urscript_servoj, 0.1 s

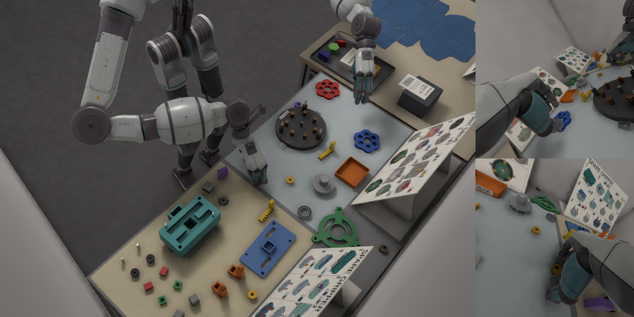R joints 45 49 -66 121 13 -84 84, 559 -183 849, 2 -1 -100, 96 -29 2, 20, tips 24 30 133, 25 86 134, 9 54 93. L joints 14 58 -17 114 79 -30 -26, 610 269 969, 35 -32 -88, -66 58 -48, 30, tips 21 -33 153, 30 -83 155, 6 -83 155. Torso joints 553. Base. Camera 1150 -829 2249, -40 38 -83, 66 75 3
servoj([0.7927, 0.8613, -1.1586, 2.1078, 0.2244, -1.4642, 1.4621]) # right
rq_move(212) # right
set_thumb([0.024, 0.030, 0.133]) # right
set_index([0.025, 0.086, 0.134]) # right
set_middle([0.009, 0.054, 0.093]) # right
servoj([0.2491, 1.0109, -0.2931, 1.9909, 1.3862, -0.5276, -0.4469]) # left
rq_move(191) # left
set_thumb([0.021, -0.033, 0.153]) # left
set_index([0.030, -0.083, 0.155]) # left
set_middle([0.006, -0.083, 0.155]) # left
set_torso([0.553])
set_base([0.000, 0.000, 0.0000])

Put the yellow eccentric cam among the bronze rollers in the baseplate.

servoj([0.7924, 0.8605, -1.1593, 2.1059, 0.2255, -1.4637, 1.4614]) # right
rq_move(221) # right
set_thumb([0.024, 0.034, 0.134]) # right
set_index([0.025, 0.082, 0.135]) # right
servoj([0.2505, 1.0105, -0.2932, 1.9906, 1.3860, -0.5282, -0.4466]) # left
set_thumb([0.021, -0.032, 0.153]) # left
set_index([0.030, -0.084, 0.155]) # left
set_base([0.000, 0.000, 0.0001])
